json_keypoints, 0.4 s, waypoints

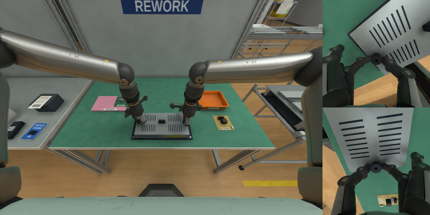R 488 -137 68, 0 0 -100, 100 -4 0, 20, tips 0 -20 145, 23 82 144, 0 18 147, -23 86 142. L 487 131 68, -1 -1 -100, -62 -78 1, 20, tips 0 20 144, 23 -78 145, 0 -18 146, -23 -86 142. Base. Head 0 48. Camera 134 0 580, 67 0 -75, 0 -100 0
{"right": {"points": [488.1, -137.1, 187.5, 468.3, -136.2, 67.5, 508.1, -137.9, 67.5], "thumb": [0.0, -19.9, 144.8], "index": [23.0, 82.2, 143.7], "middle": [0.0, 17.6, 146.9], "ring": [-23.0, 86.1, 141.8]}, "left": {"points": [488.0, 131.7, 187.8, 474.5, 115.0, 68.1, 499.5, 146.2, 67.6], "thumb": [0.0, 19.9, 144.3], "index": [23.0, -77.8, 144.9], "middle": [0.0, -17.7, 146.1], "ring": [-23.0, -86.3, 141.7]}, "base": [0.0, 0.0, 0.000], "head": [0.000, 0.838]}

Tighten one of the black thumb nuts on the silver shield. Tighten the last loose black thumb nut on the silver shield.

{"right": {"points": [488.3, -137.2, 188.8, 462.6, -135.9, 68.9, 513.6, -138.4, 68.8], "thumb": [0.0, -27.4, 144.6], "index": [23.0, 89.2, 139.7], "middle": [0.0, 25.2, 146.8], "ring": [-23.0, 92.4, 138.3]}, "left": {"points": [489.0, 131.4, 188.3, 472.7, 110.4, 68.7, 503.8, 149.2, 67.9], "thumb": [0.0, 26.5, 144.1], "index": [23.0, -85.8, 140.9], "middle": [0.0, -24.4, 146.2], "ring": [-23.0, -89.8, 139.7]}, "base": [0.0, -0.1, 0.000]}
